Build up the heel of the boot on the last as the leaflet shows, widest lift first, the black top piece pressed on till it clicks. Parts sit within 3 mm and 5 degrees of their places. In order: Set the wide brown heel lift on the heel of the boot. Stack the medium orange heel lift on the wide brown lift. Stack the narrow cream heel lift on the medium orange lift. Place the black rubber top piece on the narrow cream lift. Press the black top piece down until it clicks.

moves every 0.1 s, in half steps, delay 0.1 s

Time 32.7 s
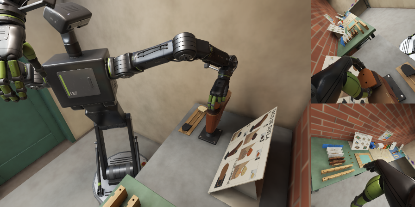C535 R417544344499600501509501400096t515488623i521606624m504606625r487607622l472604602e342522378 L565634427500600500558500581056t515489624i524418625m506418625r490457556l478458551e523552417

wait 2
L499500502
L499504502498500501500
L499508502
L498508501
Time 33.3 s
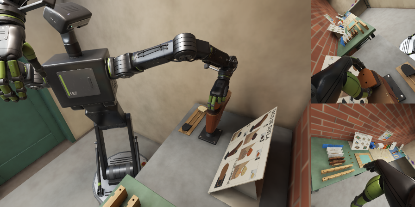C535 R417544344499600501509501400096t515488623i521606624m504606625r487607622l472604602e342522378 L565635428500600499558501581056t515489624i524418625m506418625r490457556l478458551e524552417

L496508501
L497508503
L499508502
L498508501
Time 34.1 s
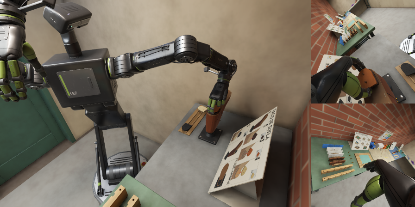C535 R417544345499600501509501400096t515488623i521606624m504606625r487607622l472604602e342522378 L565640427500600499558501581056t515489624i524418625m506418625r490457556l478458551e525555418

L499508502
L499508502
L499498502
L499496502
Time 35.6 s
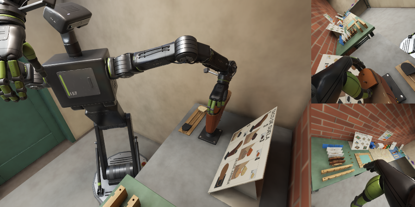C535 R417544344499600501509501400096t515488623i521606624m504606625r487607622l472604602e342522378 L565640427500600499558501581063t515493625i524415625m506415625r490457556l478458551e525555418

Lt500501500r500501504
Lt500502500i499497500m500497500r500503504l501502504
L497484503t500507500i499493500m500492500r500502504
L497464503l501501503
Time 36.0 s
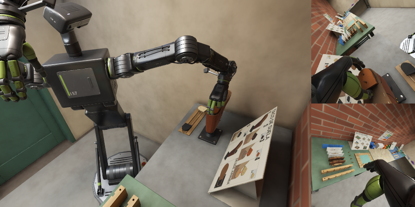C535 R417544345499600501509501400096t515488623i521606624m504606625r487607622l472604602e342522378 L565640427500600499558501581071t515496625i524410625m506411625r490460562l479461556e525554418

L488444509i500496500
L472432518502500499500r500499502l500500502
L452442531
L435462544
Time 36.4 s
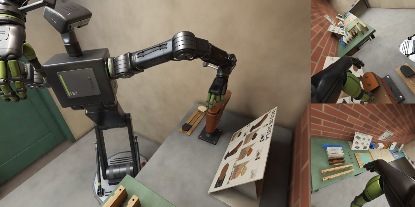C535 R417544344499600501509501400096t515488623i521606624m504606625r487607622l472604602e342522378 L562628430501600500558500581083t515502625i523405625m506404625r490460565l479461559e520547414

L436480546
L446488539501500502500
L460494529
L472496518
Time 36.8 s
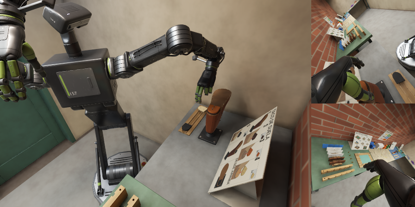C535 R417544345499600501509501400096t515488623i521606624m504606625r487607622l472604602e342522378 L549624438500600500558500581083t515502625i523405625m506404625r490460566l479461559e518543413

L482498511
hold
hold
hold
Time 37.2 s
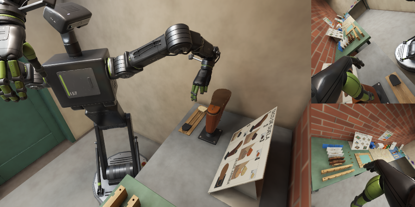C535 R417544344499600501509501400096t515488623i521606624m504606625r487607622l472604602e342522378 L547624440500600500558500581083t515502625i523405625m506404625r490460566l479461559e517542412

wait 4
L497498505
L498500509502502499500
L498508515505506497500
L495518526509510495500e505504505
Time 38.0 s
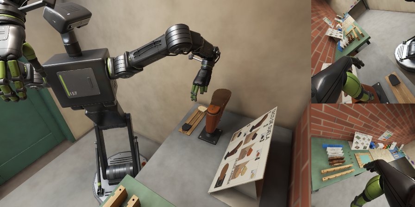C535 R417544345499600501509501400096t515488623i521606624m504606625r487607622l472604602e342522378 L547625441500600501559499581083t515502625i523405625m506404625r490460566l479461559e518543412

L494528539512516493500e506504509
L493534552516522491500e509508510
L492540562520528490500e511512511
L491544575523536492500e512512513
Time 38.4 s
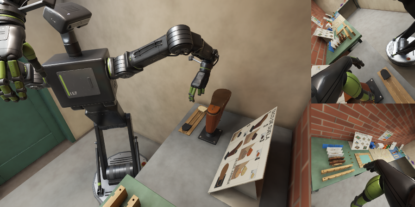C535 R417544344499600501509501400096t515488623i521606624m504606625r487607622l472604602e342522378 L546632450506599511569488571083t515502625i523405625m506404625r490460566l479461559e519544414

L491546583525544491500e514514515
L491544589525552493500e514516513
L492542595526560495500e514518515
L497540596524568498500e515520519
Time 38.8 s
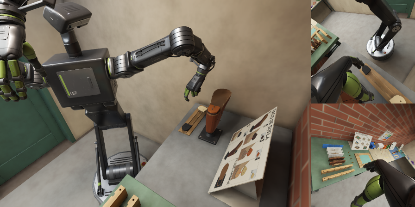C535 R417544345499600501509501400096t515488623i521606624m504606625r487607622l472604602e342522378 L545642469517595524588474540083t515502625i523405625m506404625r490460566l479461559e522547418

L501536595523576500500e513516519
L507534589522582504500e515522519
L515534581520588507500e515522517
L519532570518592512500e513520519
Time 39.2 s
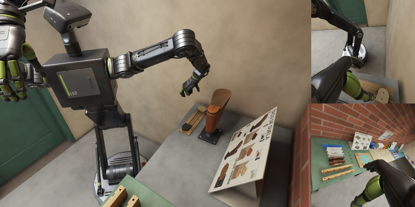C535 R417544345499600501509501400096t515488623i521606624m504606625r487607622l472604602e342522378 L547650489530592525595474481083t515502625i523405625m506404625r490460566l479461559e525551422

L523534556514594515500
L529536538512594515500
L529536523510596516500
L527538507507596517500
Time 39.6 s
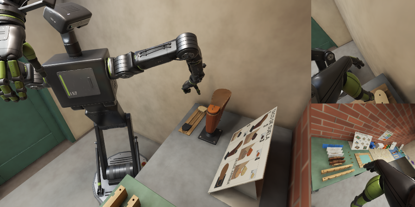C535 R417544345499600501509501400096t515488623i521606624m504606625r487607622l472604602e342522378 L552659499532594511561489421083t515502625i523405625m506404625r490460566l479461559e528556427

L525538491504590515500
L521538480504586514500
L517536471503580512500
L511534464500574508500e507516519
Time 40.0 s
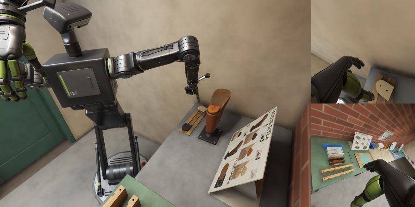C535 R417544345499600501509501400096t515488623i521606624m504606625r487607622l472604602e342522378 L557668496522598496499496400083t515502625i523405625m506404625r490460566l479461559e530561430

L507530463498566507500e507514519
L504524462499558504500e506516513
L501520465499550502500e504510515
L498516468496540501500e504510514
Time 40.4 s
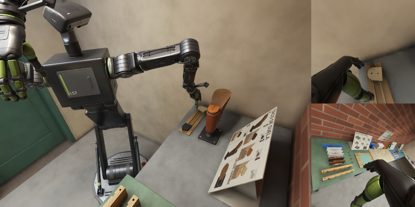C535 R417544345499600500509501400096t515488623i521606624m504606625r487607622l472604602e342522378 L559674488512598487453494412083t515502625i523405625m506404625r490460566l479461559e531563434

L495512474496530499500e503510510
L497506482498520499500
L497502490500512500500
hold
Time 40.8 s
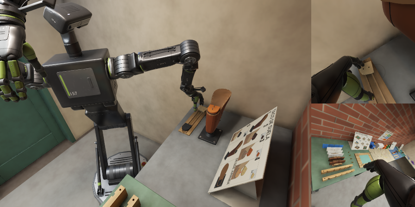C535 R417544345499600501509501400096t515488623i521606624m504606625r487607622l472604602e342522378 L558677482508598483436492424083t515502625i523405625m506404625r490460566l479461559e531564434

L498498501
hold
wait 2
L505498505501510498500
L519500509505528497500
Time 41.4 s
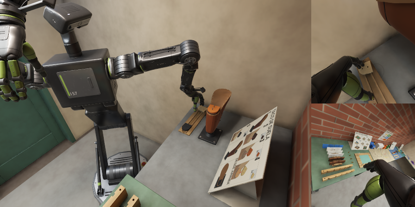C535 R417544345499600501509501400096t515488623i521606624m504606625r487607622l472604602e342522378 L559677482508598483435492424083t515502625i523405625m506404625r490460566l479461559e532565435

L534500518511552495500
L541500522515572496500
L539500523517586495500
L527498524517590495500
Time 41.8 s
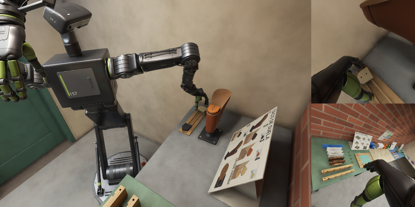C535 R417544345499600501509501400096t515488623i521606624m504606625r487607622l472604602e342522378 L566678486503599490409499459083t515502625i523405625m506404625r490460566l479461559e533571441

L511496524514584498500
L497494521510570499500
L492494515506550500500
L494494508504526499500
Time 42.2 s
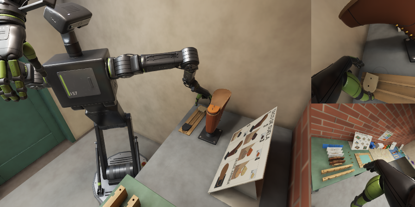C535 R417544345499600500509501400096t515488623i521606624m504606625r487607622l472604602e342522378 L568678491500600499401500516083t515502625i523405625m506404625r490460566l479461559e533577448

L497496503
hold
hold
hold
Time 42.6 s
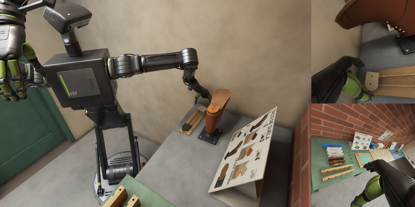C535 R417544345499600501509501400096t515488623i521606624m504606625r487607622l472604602e342522378 L568677492500600500403500522083t515502625i523405625m506404625r490460566l479461559e533577448

hold
hold
L499496498
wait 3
L499516502500502500500t500499500i500501500m500501500
